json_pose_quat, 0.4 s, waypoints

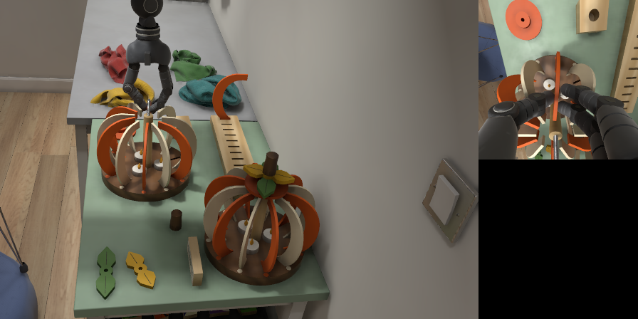R 646 -9 180, 5 -12 -99, 99 -9 6, 6, tips 0 -17 176, 15 13 178, -15 9 176. Base. Camera 580 -1170 830, 23 79 -57, 97 -19 13
{"arm": {"position": [0.646, -0.009, 0.180], "rotation": [0.062, 0.739, 0.671, -0.023], "gripper": 0.006, "thumb": [0.000, -0.017, 0.176], "index": [0.015, 0.013, 0.178], "middle": [-0.015, 0.009, 0.176]}, "base": [0.000, 0.000, 0.000]}

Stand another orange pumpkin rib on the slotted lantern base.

{"arm": {"position": [0.647, -0.010, 0.180], "rotation": [0.057, 0.740, 0.670, -0.021], "gripper": 0.011, "thumb": [0.000, -0.018, 0.176], "index": [0.015, 0.014, 0.178], "middle": [-0.015, 0.018, 0.178]}, "base": [0.000, 0.000, -0.001]}
